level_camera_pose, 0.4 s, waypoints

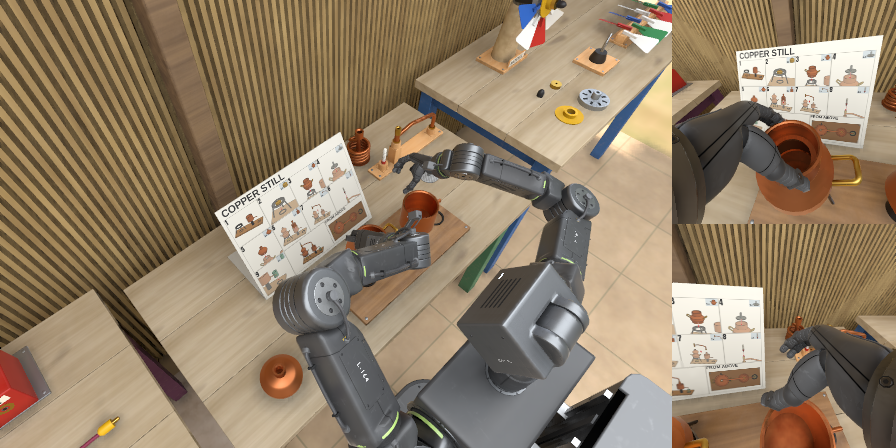R 173 856 744, -52 84 -12, -22 0 97, 60, tips 13 3 104, 20 75 105, 5 76 105, -8 33 55, -18 33 50. L 84 883 571, 11 86 49, 97 0 -23, 78, tips 12 6 104, 19 -84 105, 5 -85 105, -9 -36 47, -19 -35 43. Base. Camera 1099, 0 82 57, 100 0 0
R543714436448584488478500597060t500500500i500500500m500500500r500500500l500500500 L521721393511586549597500477078t500500500i500500500m500500500r500500500l500500500 B500500500

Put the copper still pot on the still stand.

R543714436447584488478500598061t500501500r500500499 L521722393511586549597500477063t503463500i499523502m500519499l501501500
